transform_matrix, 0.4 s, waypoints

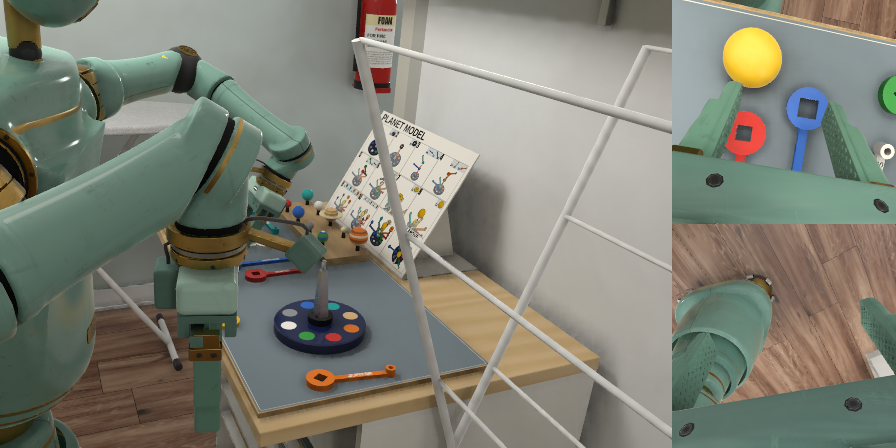R 338 -367 245, 0 0 -100, 0 -100 0, 110. L 374 335 84, -49 -13 -86, -24 97 -1, 62. Base. Camera 353 -890 601, 16 92 -36, 99 -15 7
right matrix: 1.000 0.000 0.002 0.338 0.000 -1.000 0.002 -0.367 0.002 -0.002 -1.000 0.245; gripper: 0.110
left matrix: -0.841 -0.240 -0.485 0.374 -0.203 0.971 -0.128 0.335 0.502 -0.009 -0.865 0.084; gripper: 0.062
base: 0.000 0.000 0.000

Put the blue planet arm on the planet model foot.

right matrix: 1.000 0.000 0.002 0.338 0.000 -1.000 0.001 -0.367 0.002 -0.001 -1.000 0.245
left matrix: -0.756 -0.482 -0.442 0.359 -0.416 0.876 -0.245 0.362 0.505 -0.002 -0.863 0.075
